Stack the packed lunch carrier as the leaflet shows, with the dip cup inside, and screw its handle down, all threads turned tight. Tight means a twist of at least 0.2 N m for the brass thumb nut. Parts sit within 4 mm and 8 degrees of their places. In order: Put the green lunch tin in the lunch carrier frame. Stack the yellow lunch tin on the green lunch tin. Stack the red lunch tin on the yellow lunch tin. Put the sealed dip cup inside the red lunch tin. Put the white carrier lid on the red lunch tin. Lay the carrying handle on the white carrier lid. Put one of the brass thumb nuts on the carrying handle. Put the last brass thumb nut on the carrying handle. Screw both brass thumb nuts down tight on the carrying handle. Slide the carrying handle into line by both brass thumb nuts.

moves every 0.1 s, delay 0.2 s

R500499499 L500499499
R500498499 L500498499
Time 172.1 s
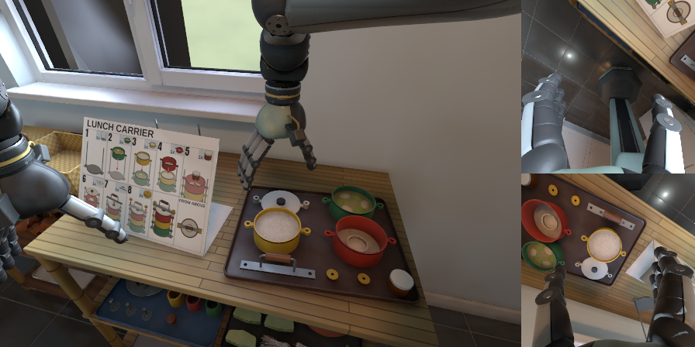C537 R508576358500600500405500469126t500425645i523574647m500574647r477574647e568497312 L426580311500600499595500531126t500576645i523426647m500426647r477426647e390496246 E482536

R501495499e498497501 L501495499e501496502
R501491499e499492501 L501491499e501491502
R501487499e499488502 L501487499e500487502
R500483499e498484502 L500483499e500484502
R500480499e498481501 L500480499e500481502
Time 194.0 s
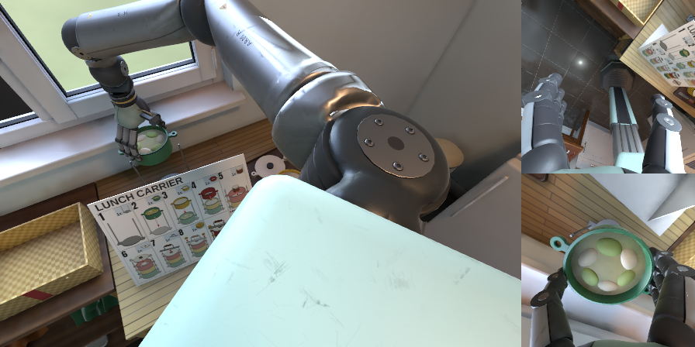C555 R414641381500600500456500410117t500432646i523563647m500567647r477563647e482546361 L391575244500600499550500587126t500576645i523426647m500426647r477426647e408491170 E440554

hold
hold
hold
R502506499
R502516499
R502521499
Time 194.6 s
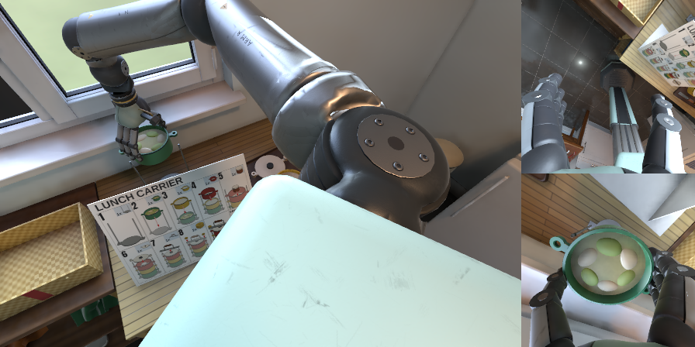C555 R414641381500600500456500410117t500432645i523562647m500567647r477562647e482546361 L391575244500600499550500587126t500576645i523426647m500426647r477426647e408491170 E440554

R501518500501500500500
R501513499
R502509498
R502506499
R502505499
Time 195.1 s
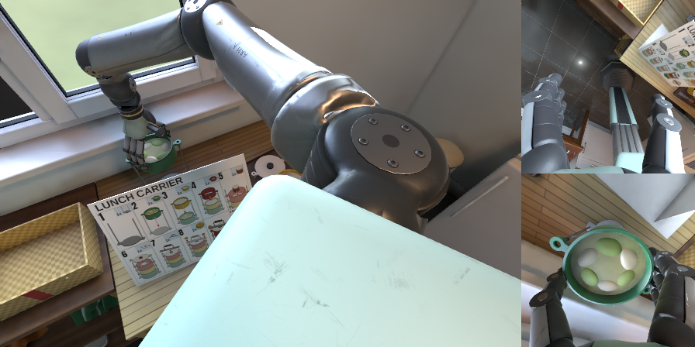C555 R414651381500600500456501410117t500432645i523562647m500567647r477562647e480552360 L391575244500600499550500587126t500576645i523426647m500426647r477426647e409491170 E440554

hold
hold
hold
R501509499
R501521499
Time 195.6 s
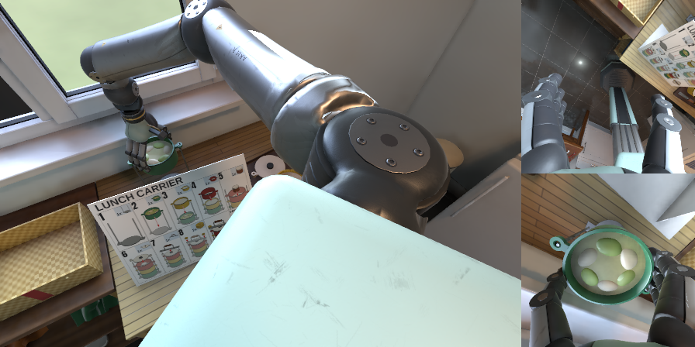C555 R414654382500600501456501410117t500432645i523562647m500567647r477562647e480553360 L391575244500600499550500587126t500576645i523426647m500426647r477426647e408491170 E440554

R502531498
R501534498
R501535499
R501534499
R502535498
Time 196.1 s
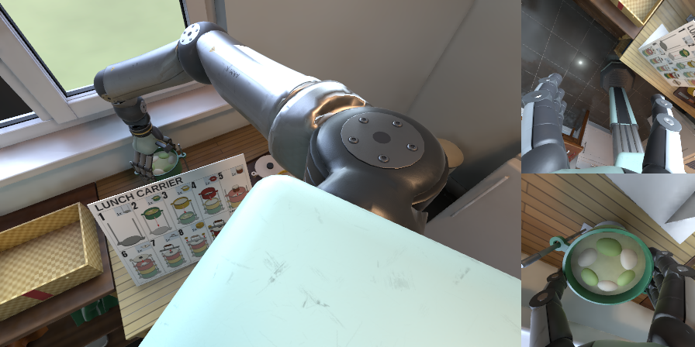C555 R414668382500600500456501410117t500432645i523562647m500567647r477562647e477562358 L391575244500600499550500587126t500576645i523426647m500426647r477426647e408491171 E440554

R502534498
R501529498
R501523499e486521482
R502516499
R501508499
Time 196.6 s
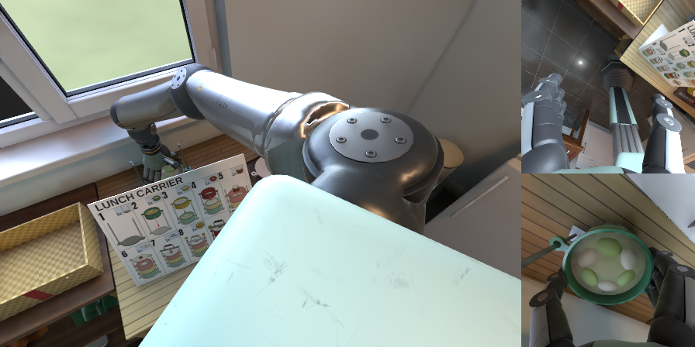C555 R414689382500600500456500410117t500432645i523562647m500567647r477562647e471576350 L391575244500600499550500587126t500576645i523426647m500426647r477426647e409490170 E440554

hold
R502498498
hold
hold
R502499499t500524504i500486502m500486503r500486502
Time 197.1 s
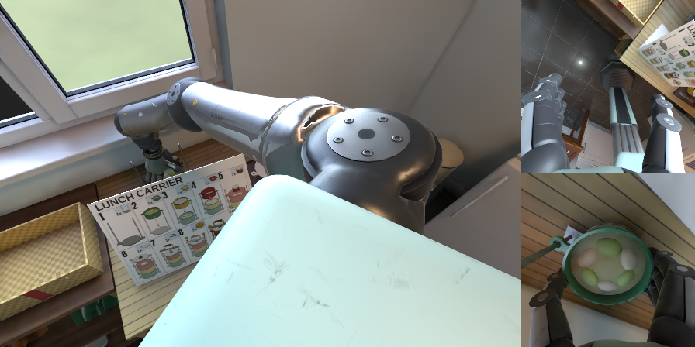C555 R414693382500600500456500410117t500432645i523562647m500567647r477562647e469580347 L391574244500600499550500587126t500576645i523426647m500426647r477426647e409490171 E440554

Rt500508502i500495501m500495501r500495501
Rt500499500i500501500m500501500r500501500
hold
Rr500501500
Rt500500501i500501500m500500501
Rt500498501i500503501m500502501r500503501
Rt500495500i500508500m500504500r500508500
Rt500495500i500508500r500509500
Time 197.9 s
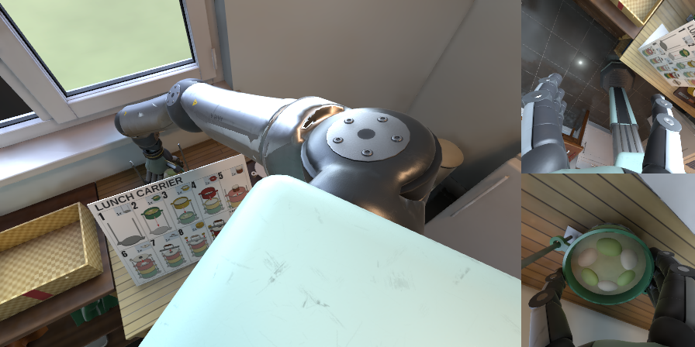C555 R414693382500600500456500410124t500428645i523566647m500570647r477566647e469581347 L391574244500600499550500587126t500576645i523426647m500426647r477426647e408491171 E440554

Rr500505500
R502496498t500499500m500501500r500502500
R502484498t500501500
R502468499
R501455499
R502448499
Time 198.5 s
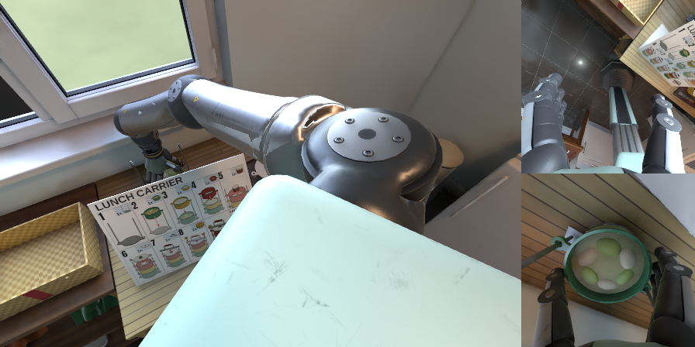C555 R414691382500600501456501410126t500424645i523574647m500574647r477574647e470578349 L391574244501600499550500587126t500576645i523426647m500426647r477426647e409491171 E440554

R502445499
R502447499
R505457501
R510466506500499499500e508479505
R524478516499498499500e515482510
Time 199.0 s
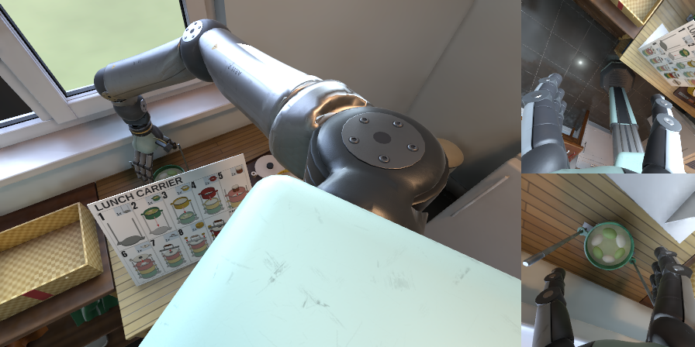C555 R414664382500600501456501410126t500424645i523574647m500574647r477574647e478560360 L391574244500600499550500587126t500576645i523426647m500426647r477426647e408491171 E440554

R536487525499497500500e527490514
R546496527500497500500e535496516
R550501525500497500500e538497516
R551504521500497500500
R552506518500497500500
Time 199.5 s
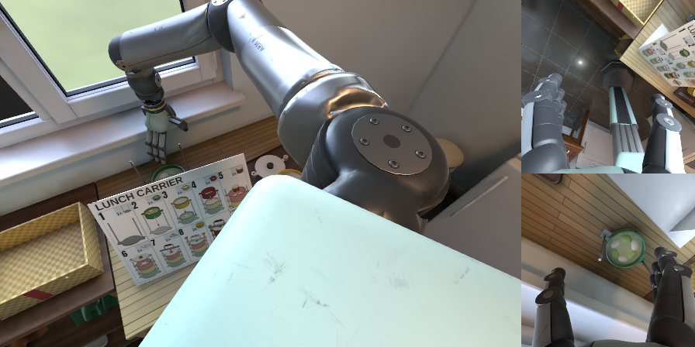C555 R429653392500600501460501408126t500424645i523574647m500574647r477574647e493551367 L391574244501600499550500587126t500576645i523426647m500426647r477426647e409490171 E440554

R552509513500497499500
R553511509500497499500
R553512504500497500500
R554513501500497500500
R553513498500497500500
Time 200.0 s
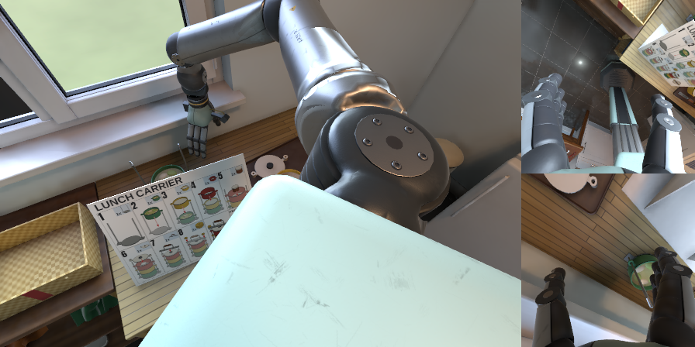C555 R456658401500600501465501406126t500424645i523574647m500574647r477574647e516551373 L391574244500600499550500587126t500576645i523426647m500426647r477426647e408491171 E440554

R553514494500497500500
R552515489499497500500
R551516485499497500500e543511490
R549516482500497500500e543510488
R549515480501497500500
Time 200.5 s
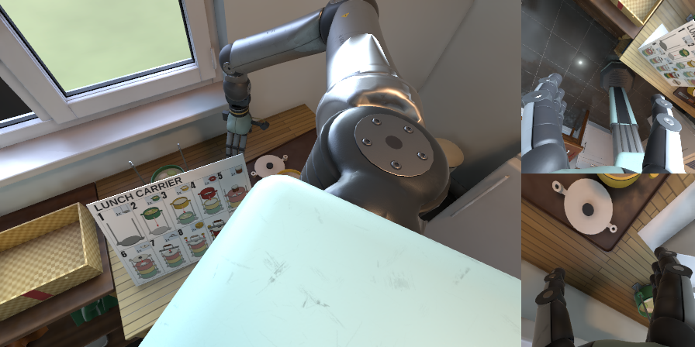C555 R485667400500600500471500404126t500424645i523574647m500574647r477574647e542555372 L391574244500600499550500587126t500576645i523426647m500426647r477426647e408491171 E440554

R546515476500497500500
R545516473500497500500
R542517470500497500500
R538517470500497500500
R529514475500497500500
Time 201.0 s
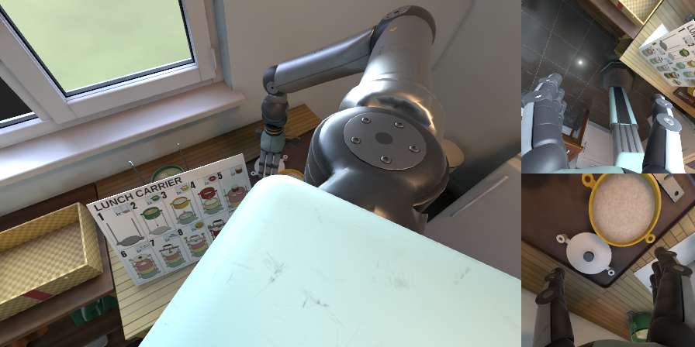C555 R511676389500600501477501403126t500424645i523574647m500574647r477574647e564558364 L391574244500600499550500587126t500576645i523426647m500426647r477426647e407491171 E440554

R519511482
R510506490
hold
hold
hold
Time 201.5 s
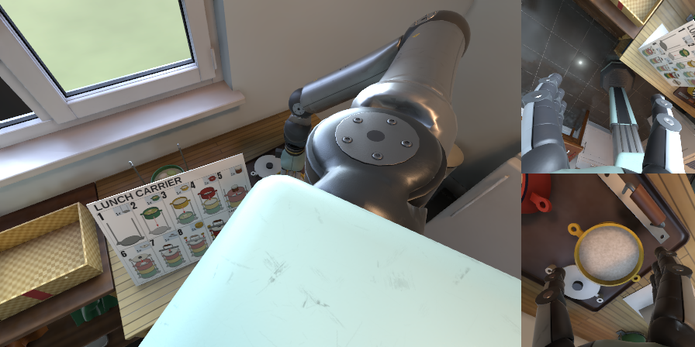C555 R524683378500600501480501402126t500424645i523574647m500574647r477574647e573558359 L390574245500600499550500587126t500576645i523426647m500426647r477426647e407491171 E440554

hold
hold
hold
R499499499
hold
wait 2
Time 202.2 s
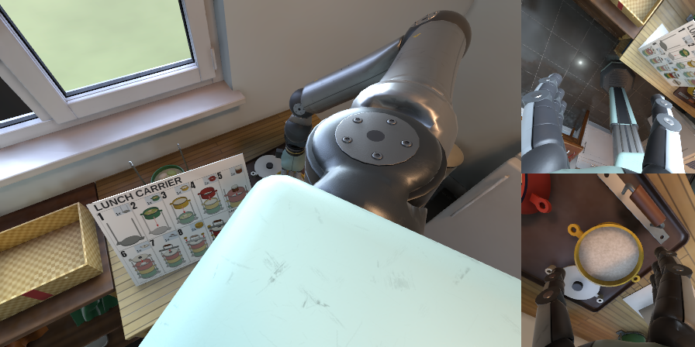C555 R524683378500600500480500402126t500424645i523574647m500574647r477574647e573558359 L391574244500600499550500587126t500576645i523426647m500426647r477426647e407491171 E440554

R501511498500499500500
R502522497
R502523497500499500500
R500518498
R500510499
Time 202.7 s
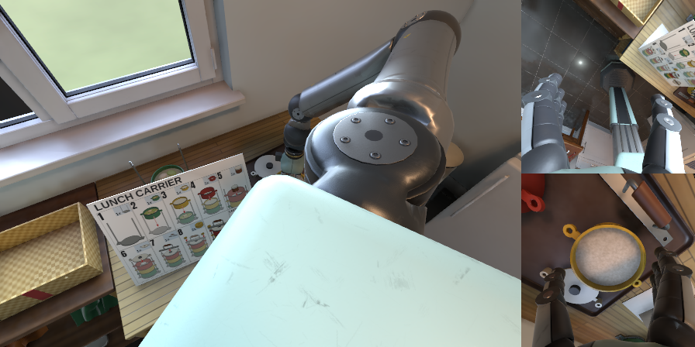C555 R524688378500600500481500402126t500424645i523574647m500574647r477574647e569559361 L391574245500600499550500587126t500576645i523426647m500426647r477426647e407491171 E440554

hold
R501499498
hold
Rt500502500i500498500m500498500r500498500
Rt500505500i500495500m500495500r500495500
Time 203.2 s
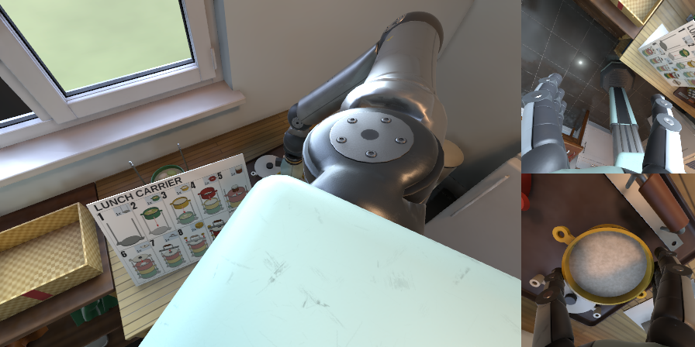C555 R525694378500600500482500402126t500424645i523574647m500574647r477574647e566560363 L391574244500600499550500587126t500576645i523426647m500426647r477426647e408491171 E440554

R500499499500499500500t500505500
Rt500504500i500496500m500496500r500496500
R500499499500500500500t500504500i500496500m500496500r500496500
Rt500499500
Ri500497499m500501499r500497499
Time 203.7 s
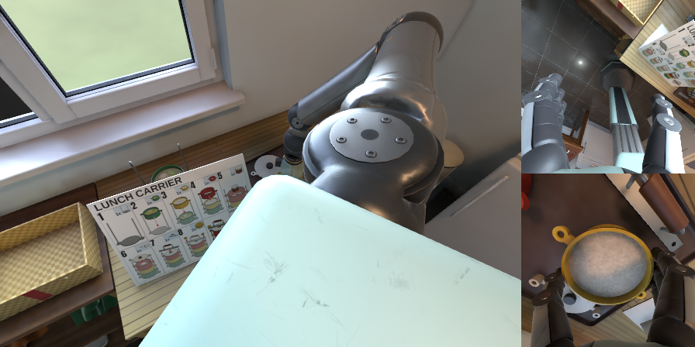C555 R524694378500600500482500402120t500430645i523567647m500568647r477567647e566560363 L391574244500600499550500587126t500576645i523426647m500426647r477426647e407491171 E440554

Ri500497499r500497499
Ri500496499r500497499
Ri500495500m500501500r500495500
Ri500499500r500495500
Rt500507502i500496501m500496501r500497501
Rt500520504i500490502m500489503r500492502
R500496499t500533504i500483502m500483503r500485502
R500484499t500535503i500480502m500482503r500481502
R497469502t500534503i500478502m500481503r500479502e517491493
R489458510500501500500m500480503
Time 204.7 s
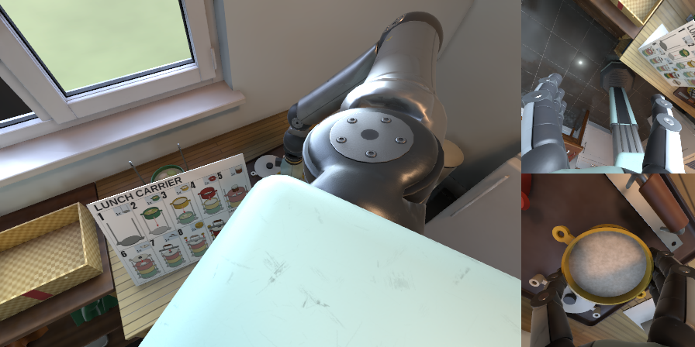C555 R524694378500600500482500402116t500432646i523562646m500566647r477562647e566560363 L391574244500600499550500587126t500576645i523426647m500426647r477426647e407491171 E440554

R479455517
R469459522500501500500
R465464525
R462468525500501500500
R459469523500502500500
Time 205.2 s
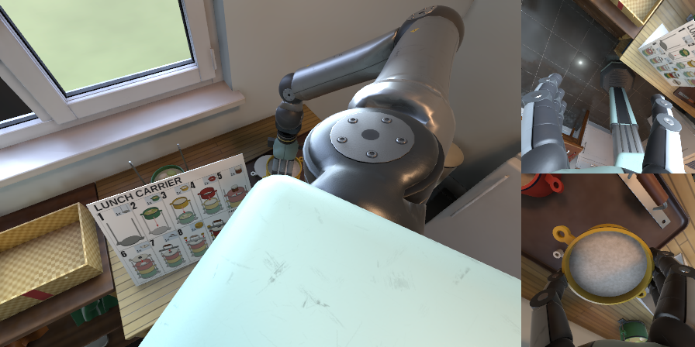C555 R516674385500600500481500402116t500433646i523562646m500566647r477562647e570557361 L390574244500600499550500587126t500576645i523426647m500426647r477426647e407491171 E440554

R457470520
R455471517
R453472515501501500500
R453474512
R451475509501501500500e455494512
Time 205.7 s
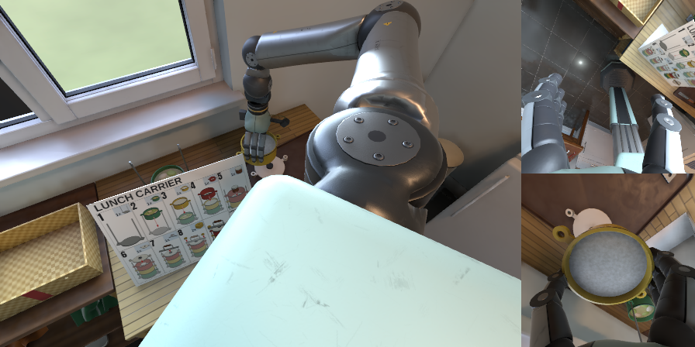C555 R494658397500600499479499402116t500433646i523562646m500566647r477562647e554557368 L391574244500600499550501587126t500576645i523426647m500426647r477426647e407491170 E440554

R449476505500501500500e451491509
R449476501500501500500e450488506 Le499500504
R448479497e449482503
R449480494501501500500e449478499
R448480491e446481495
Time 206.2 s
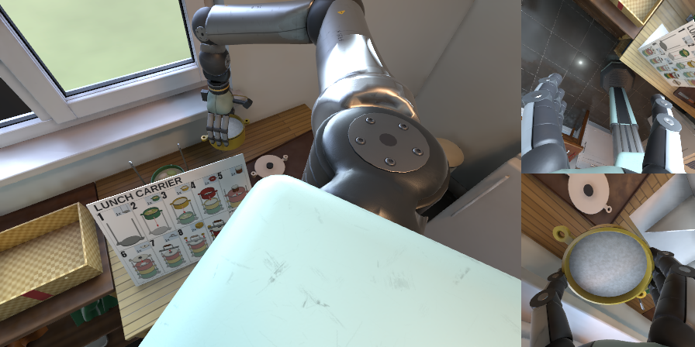C555 R466646402500600499477499403116t500433646i523562646m500566647r477562647e531554373 L391574244500600499550501587126t500576645i523426647m500426647r477426647e408490170 E440554

R450483486501501500500e448486492
R450486482e450489489
R450487479500501501500e450491486
R452490475e452496484
R455496471501501500500e456501483
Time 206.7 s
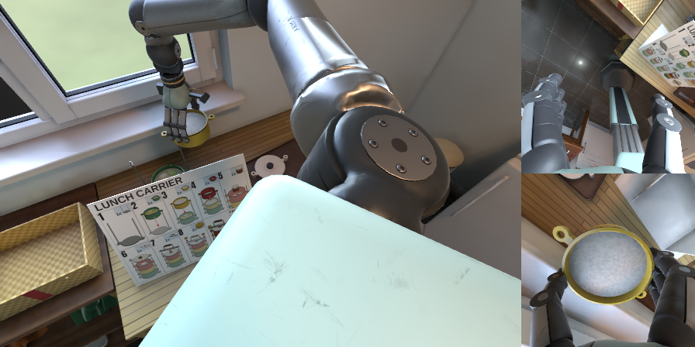C555 R441638397500600500475500403116t500433646i523562646m500566647r477562647e504544370 L391574244500600499550500587126t500576645i523426647m500426647r477426647e408491170 E440554

R460502471501501500500e459505482
R470507476e468509485
R483511484e480509490
R494508492
hold
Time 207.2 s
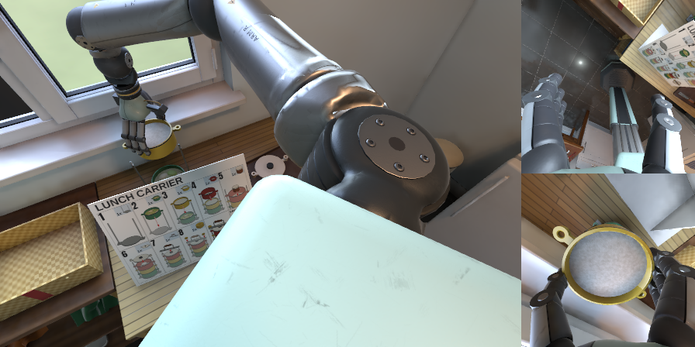C555 R416638383500600500474500404116t500433646i523562646m500566647r477562647e484545362 L391575244500600499550500587126t500576645i523426647m500426647r477426647e409491171 E440554

hold
hold
hold
hold
hold
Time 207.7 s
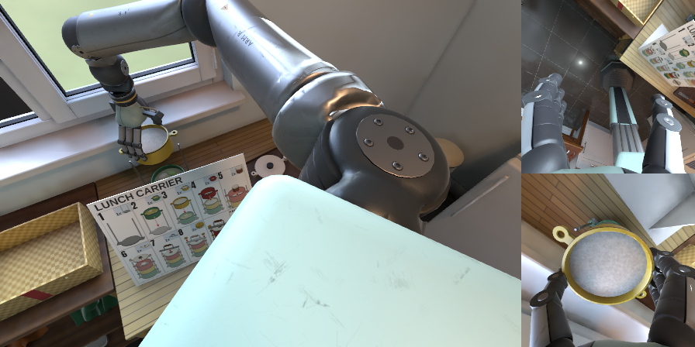C555 R414641381500600500474500404116t500433646i523562646m500566647r477562647e482546361 L391574244500600499550500587126t500576645i523426647m500426647r477426647e408490170 E440554

hold
Rt500532503i500477502
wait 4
R502497498
hold
hold
hold
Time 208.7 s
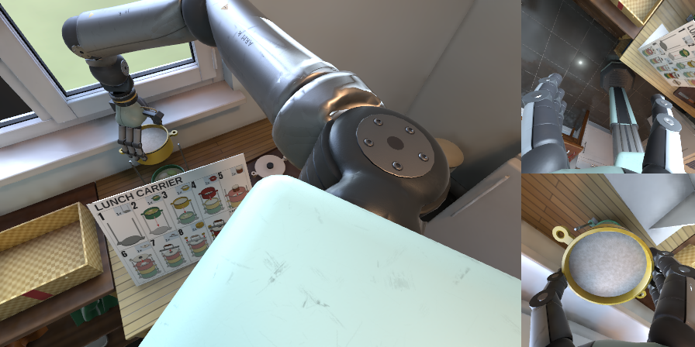C555 R414641381500600500474500404116t500432645i523562646m500566647r477561647e482546361 L391574244500600499550500587126t500576645i523426647m500426647r477426647e409490171 E440554

R501507499
R501516499
R501521499
R501519499500501501500
R501515498
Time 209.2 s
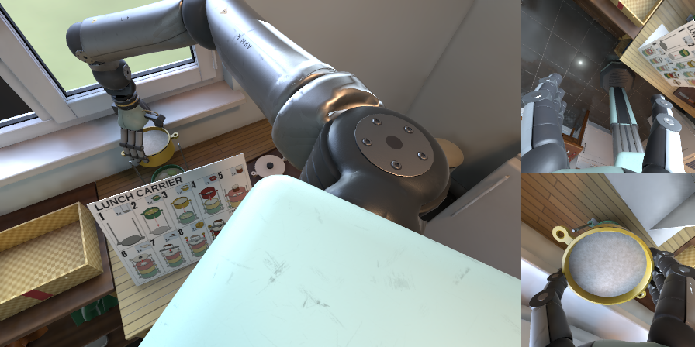C555 R414643382500600500474500404116t500432645i523562646m500566647r477561647e481548361 L391574244500600499550500587126t500576645i523426647m500426647r477426647e408490171 E440554

R501509498
R501506498
R502505499
hold
R501499498
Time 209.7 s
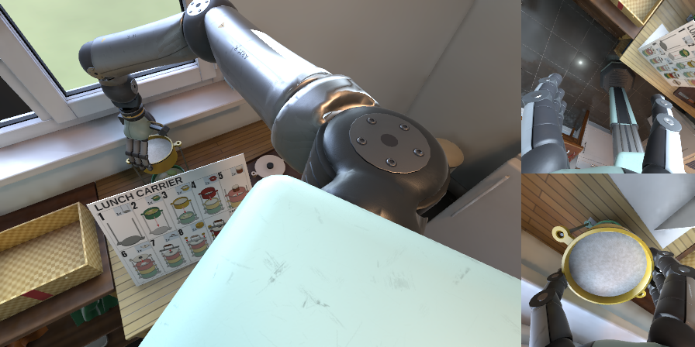C555 R414653381499600500473500404116t500432645i523562646m500566647r477561647e481553361 L391574244500600499550500587126t500576645i523426647m500426647r477426647e408490170 E440554

hold
hold
R502511498
R502525499
R502535499
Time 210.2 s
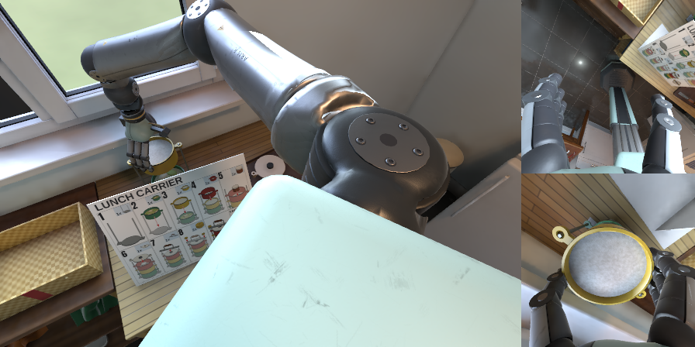C555 R414655381499600500473500404116t500432645i523562646m500566647r477561647e480554361 L391574244500600499550500587126t500576645i523426647m500426647r477426647e408490170 E440554

R501538499
R501536498
R501529498
R502520499
R502512499
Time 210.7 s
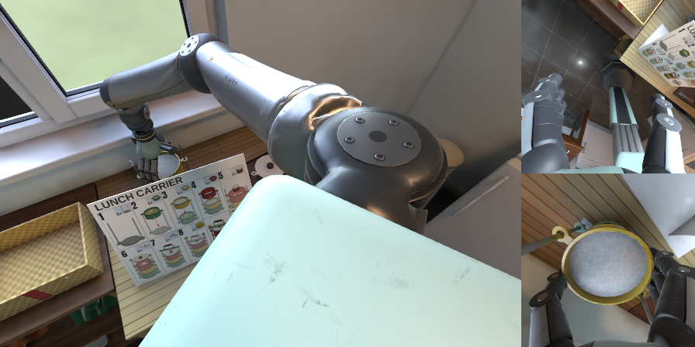C555 R414673381500600499473499404116t500432645i523562646m500566647r477561647e476566357 L391574244500600499550500587126t500576645i523426647m500426647r477426647e409490170 E440554

R502504499
hold
hold
R501499498501499500500t500524504i500483502m500485503r500485502
Rt500508502i500494501m500495501r500495501
Rt500499500i500501500m500501500r500501500
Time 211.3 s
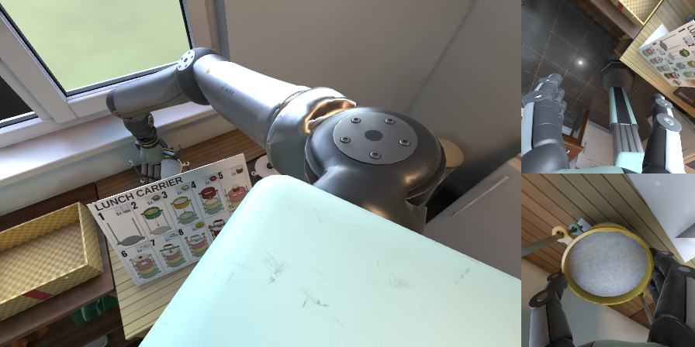C555 R414680382499600499473499404116t500432645i523562646m500566647r477561647e474571355 L391574244500600499550500587126t500576645i523426647m500426647r477426647e408490171 E440554

hold
Ri500501500m500501500r500501500
Rt500500501i500501500m500501500r500501500
R501499499t500499500i500503500m500503500r500503500
Rt500496500i500508500m500505500r500509500
Rt500495500i500509500m500505500r500510500
hold
Rt500499500
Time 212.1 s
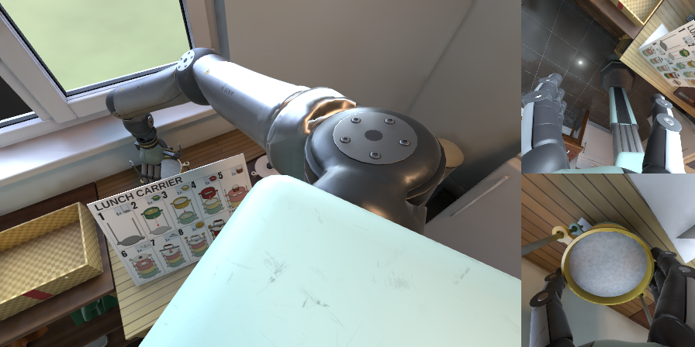C555 R414680382499600500474500404126t500426645i523570646m500572647r477569647e474571355 L391574244500600499550500587126t500576645i523426647m500426647r477426647e408490171 E440554

R502496499
R502485499
R502473500
R509470503e510477510
R518473506e517479514
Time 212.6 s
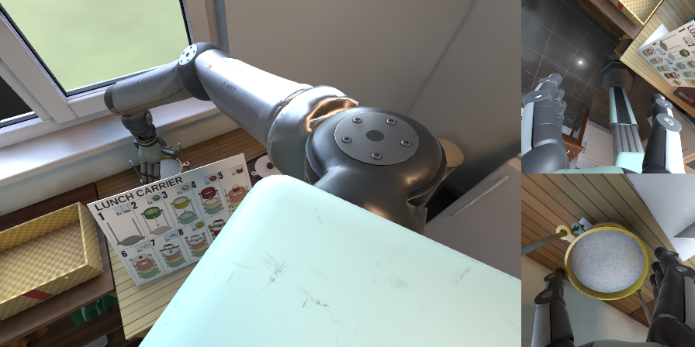C555 R414676382499600500474500403126t500424645i523574646m500574647r477574647e475569356 L391574244500600499550500587126t500576645i523426647m500426647r477426647e409491171 E440554

R532479512e527483519
R543486518e536487520
R550492520e541493520
R551496518499499500500e541494516
R552498516e542496513
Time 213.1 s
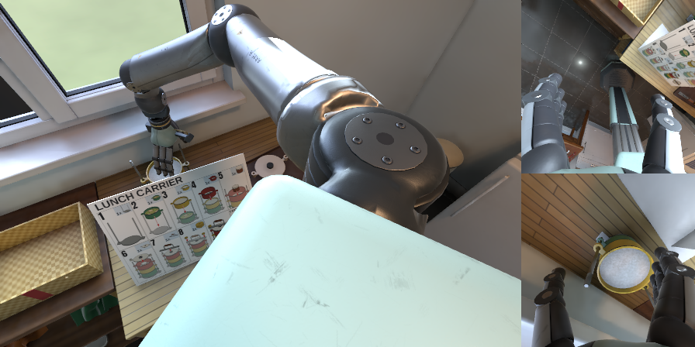C555 R429665389499600501474500404126t500424645i523574646m500574647r477574647e490558366 L391574244501600499550500587126t500576645i523426647m500426647r477426647e408490171 E440554

R551499515e540497511
R551500514500499499500
R551501513
R552502512
R553503511500499500500
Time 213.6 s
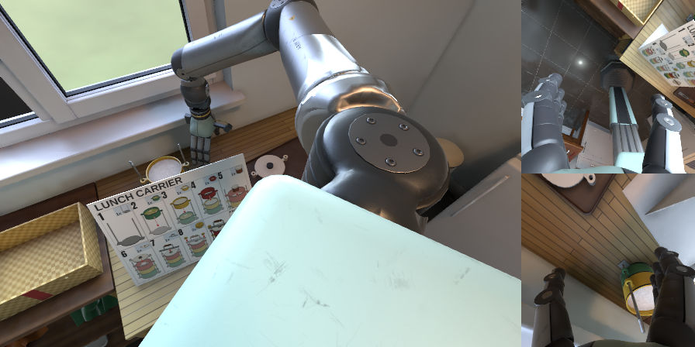C555 R454665397499600500475500403126t500424645i523574646m500574647r477574647e514555373 L391574244500600499550500587126t500576645i523426647m500426647r477426647e408491171 E440554

R553504509
R553504508
R552505507
R553505507500499500500
R553505506
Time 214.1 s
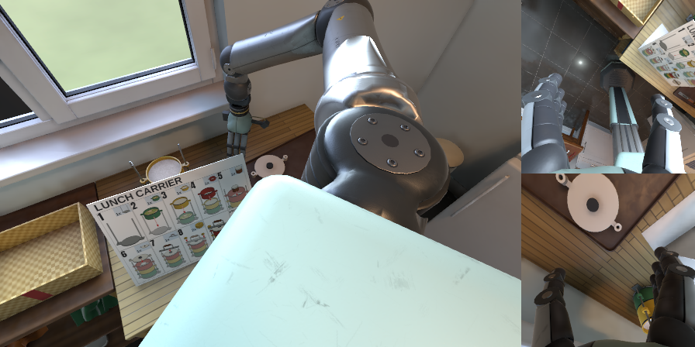C555 R485668404499600500476500403126t500424645i523574646m500574647r477574647e538556372 L391574244500600499550500587126t500576645i523426647m500426647r477426647e408491171 E440554

R552505504
R553506503500499499500
R553506503
R552507502
R553507501
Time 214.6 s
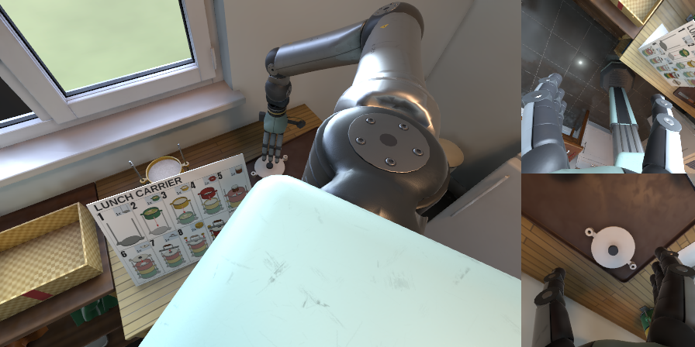C555 R511671407500600500478500402126t500424645i523574646m500574647r477574647e558558367 L391574244500600499550500587126t500576645i523426647m500426647r477426647e407491171 E440554

R552507500500499500500
R554508498
R553508497
R552508496500499500500
R551509495
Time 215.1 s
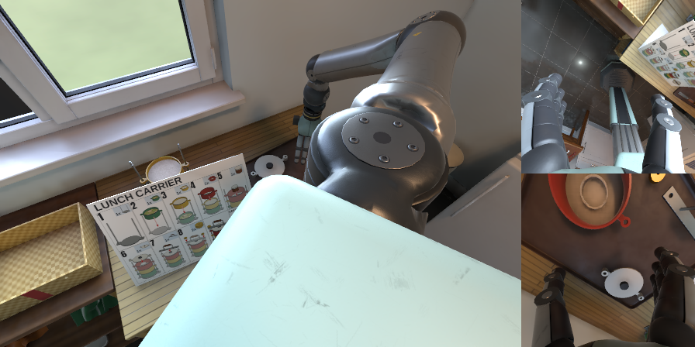C555 R539676409500600499479499402126t500424645i523574646m500574647r477574647e572558359 L391574244500600499550500587126t500576645i523426647m500426647r477426647e407491171 E440554

R548510494
R536509494e504496497
R526507495501499500500e501496501
R513503497
hold
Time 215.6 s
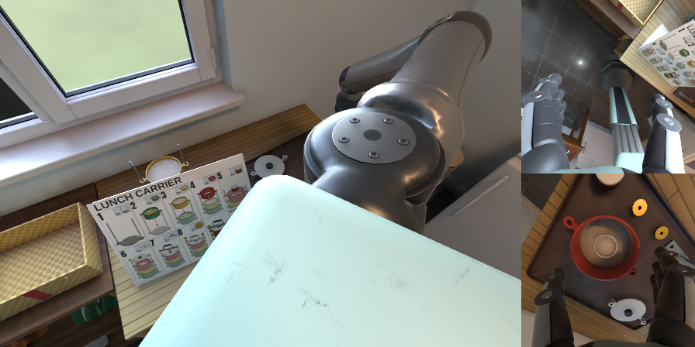C555 R566683406500600499480499402126t500424645i523574646m500574647r477574647e578556355 L390574244500600499550500587126t500576645i523426647m500426647r477426647e407491171 E440554

hold
R500499498
hold
hold
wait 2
R500499499
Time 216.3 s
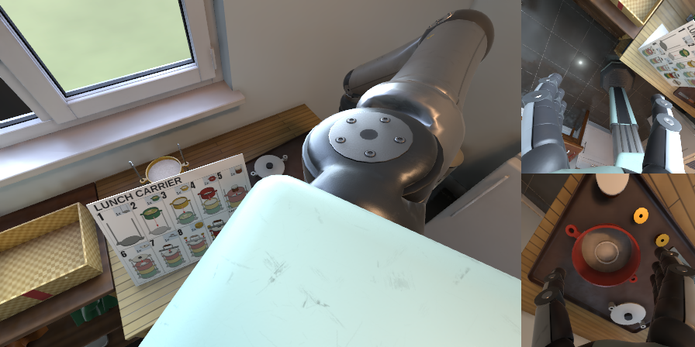C555 R568684406500600500481500402126t500424645i523574646m500574647r477574647e579556355 L390574244500600499550500587126t500576645i523426647m500426647r477426647e407491171 E440554

R499499499
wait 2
R500499499
hold
R501501499
R501510500
R501520501500500499500
R501522501
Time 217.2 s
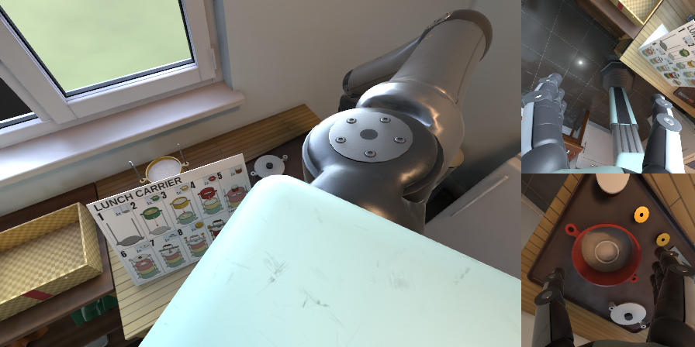C555 R568684406500600500481500402126t500424645i523574646m500574647r477574647e578556355 L390574244500600499550500587126t500576645i523426647m500426647r477426647e407491171 E440554

R501519499
R501510498
R500502498
hold
hold
